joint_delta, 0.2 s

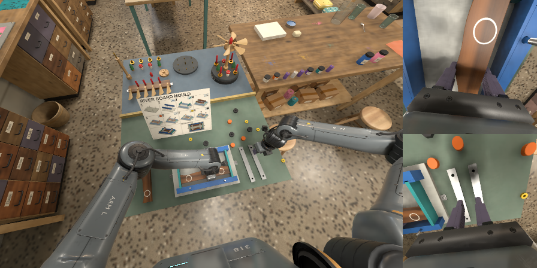R joints 81 66 -119 109 -56 -15 -51, 358 -373 952, 0 0 -100, 0 -100 0, 26. L joints 68 -9 -122 79 -58 -16 -89, 307 -74 865, 0 0 -100, -100 -1 0, 57. Torso joints 597. Base. Head -12 67. Camera 217 -12 1706, 38 -8 -92, -20 -98 0

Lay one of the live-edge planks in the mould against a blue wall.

R500499500499501500500500 L488493490479512502484515 B500500500
